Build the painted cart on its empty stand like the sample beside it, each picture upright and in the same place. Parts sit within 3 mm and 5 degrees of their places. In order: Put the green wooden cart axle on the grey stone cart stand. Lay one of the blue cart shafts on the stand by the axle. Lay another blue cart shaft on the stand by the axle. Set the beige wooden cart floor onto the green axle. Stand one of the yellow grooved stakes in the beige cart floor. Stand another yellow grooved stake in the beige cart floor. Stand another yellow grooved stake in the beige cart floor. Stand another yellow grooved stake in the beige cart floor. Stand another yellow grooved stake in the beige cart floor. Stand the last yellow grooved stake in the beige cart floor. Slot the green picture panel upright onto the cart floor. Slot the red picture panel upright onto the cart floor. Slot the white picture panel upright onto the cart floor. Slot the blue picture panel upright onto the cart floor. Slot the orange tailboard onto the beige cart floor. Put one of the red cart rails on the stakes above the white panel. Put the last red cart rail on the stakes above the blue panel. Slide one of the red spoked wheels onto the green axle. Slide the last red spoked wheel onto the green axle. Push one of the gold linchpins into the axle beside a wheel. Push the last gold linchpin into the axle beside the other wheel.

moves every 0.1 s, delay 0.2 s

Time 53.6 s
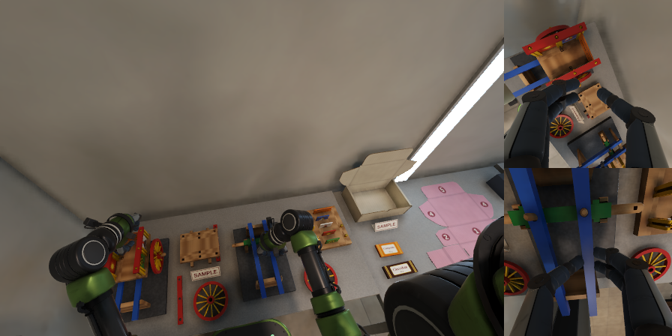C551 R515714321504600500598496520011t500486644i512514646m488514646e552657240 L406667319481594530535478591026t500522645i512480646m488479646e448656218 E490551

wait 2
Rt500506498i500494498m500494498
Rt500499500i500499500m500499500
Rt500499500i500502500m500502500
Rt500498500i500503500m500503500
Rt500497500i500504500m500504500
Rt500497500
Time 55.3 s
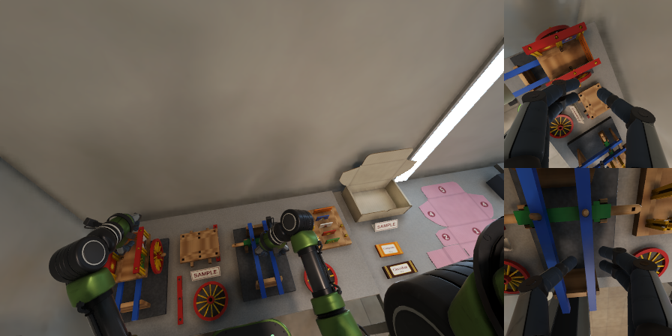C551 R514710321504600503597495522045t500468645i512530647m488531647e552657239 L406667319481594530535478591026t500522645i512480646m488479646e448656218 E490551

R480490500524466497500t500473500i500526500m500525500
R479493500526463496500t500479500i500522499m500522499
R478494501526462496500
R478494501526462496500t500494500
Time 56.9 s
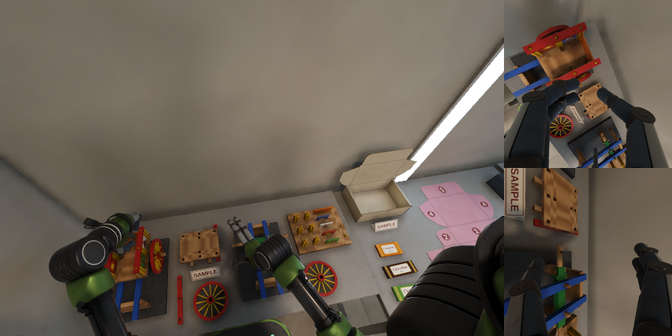C551 R484697327444554563476417550126t500425646i512574646m488574647e563655233 L406667319481594530535478591026t500522645i512480646m488479646e448656219 E490551

R476498506522463484500
R477503506521463483500
R476509506520463482500
R476514505518463480500
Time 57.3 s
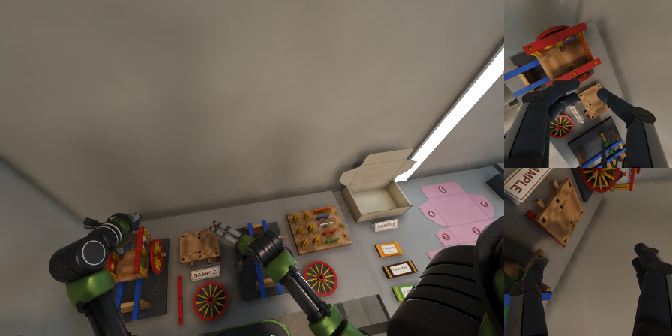C551 R475696329428551547446416508126t500425646i512574646m488574647e560656237 L406667319481594530535478591026t500522645i512480646m488479646e448656219 E490551

R476517505517463478500
R477518505517463477500
R477518505516463477500
R477518505515463477500
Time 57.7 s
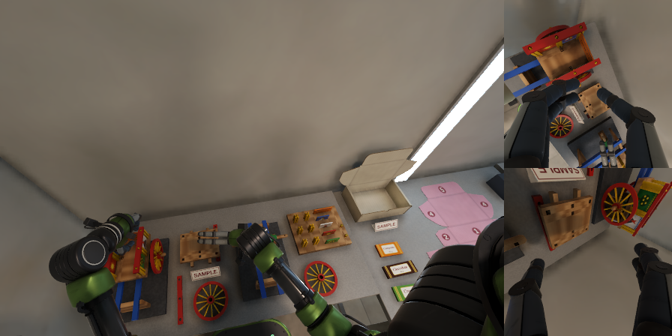C551 R466700331424560525435434462126t500425646i512574646m488574647e554657246 L406667319481594530535478591026t500522645i512480646m488479646e448656218 E490551

R476518505515464476500
R477518505514464475500
R477517504514464474500
R477517504512464474500
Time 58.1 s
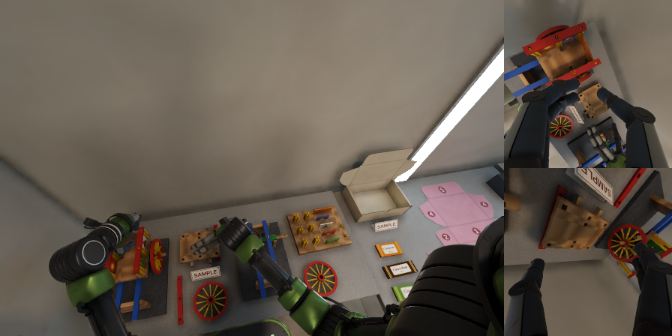C551 R458708332437578506446463424126t500425646i512574646m488574647e545657255 L406667319481594530535478591026t500522645i512480646m488479646e448656218 E490551

R477517503511464473500
R478516503510465473500
R479515503509467473500
R482513502508472477500
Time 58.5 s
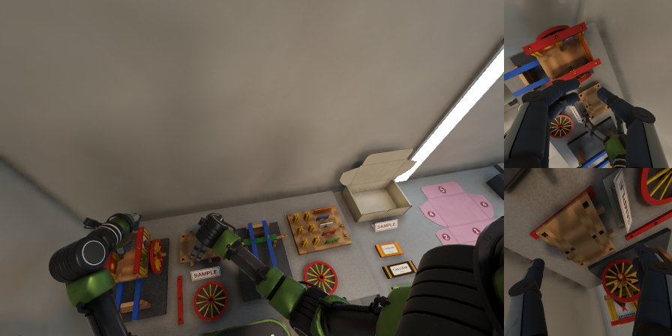C551 R450715334465594497478489403126t500425646i512574646m488574647e533655264 L406667319481594530535478591026t500522645i512480646m488479646e448656218 E490551

R487509501505479482500
R493506500503487489500
hold
R500500499501498499500
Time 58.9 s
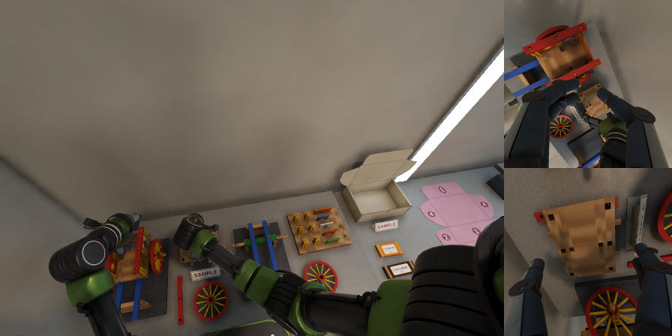C551 R444720335495600499512499401126t500425646i512574646m488574647e520651271 L406667319481594530535478591026t500522645i512480646m488479646e449656218 E490551

hold
hold
hold
R501504500
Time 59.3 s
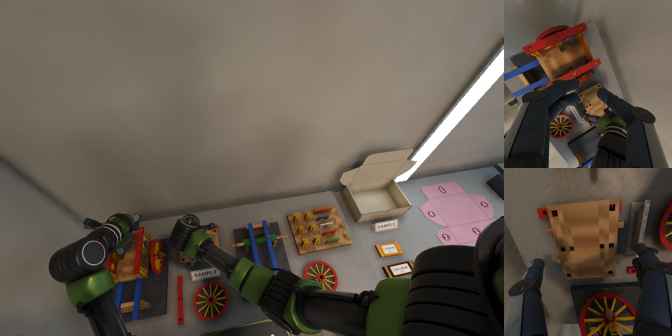C551 R443721335500600500518500402126t500425646i512574646m488574647e518650271 L406667319481594530535478591026t500522645i512480646m488479646e448656218 E490551

R501509501
R502518501
R502526501
R502529500
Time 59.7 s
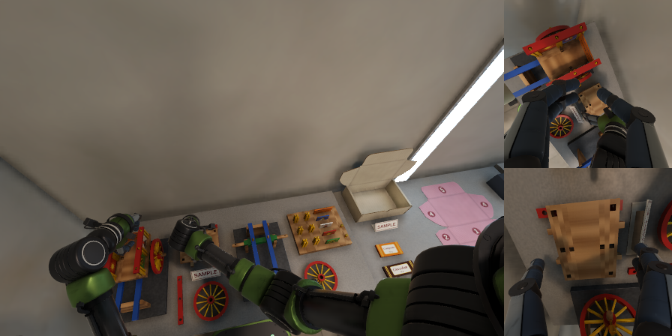C551 R443722335500600500518500402126t500425646i512574646m488574647e518650272 L406667319481594530535478591026t500522645i512480646m488479646e448656218 E490551

R501526500
R500518499
R501511499
hold
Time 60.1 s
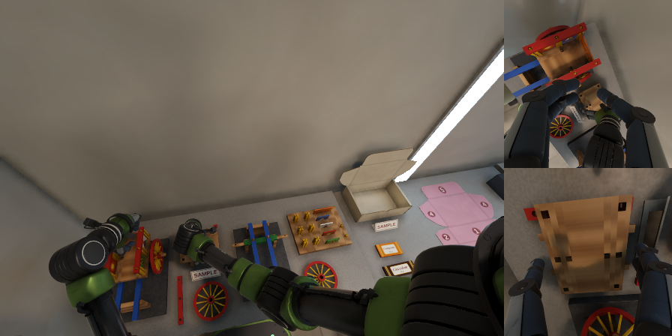C551 R443731336500600500518500402126t500425646i512574646m488574647e515648273 L406667319481594530535478591026t500522645i512480646m488479646e448656218 E490551

hold
hold
Rt500504500i500495500m500496500
Rt500512500i500488500m500488500
Rt500504501i500497501m500497501
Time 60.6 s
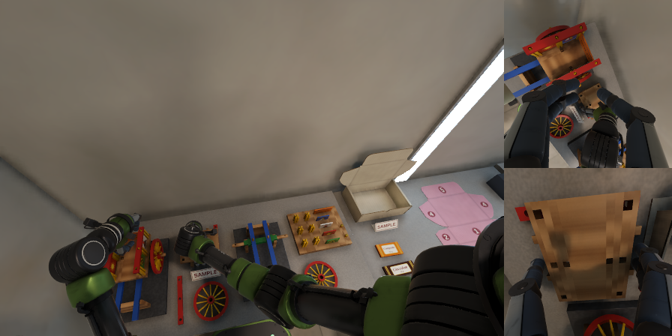C551 R443734336500600500518500402126t500425646i512574646m488574647e514648274 L406667319481594530535478591026t500522645i512480646m488479646e448656218 E490551

Rt500500499i500499500m500499500
Rt500503501i500497501m500497501
Rt500512502i500489501m500490501
Rt500519503i500485502m500485502
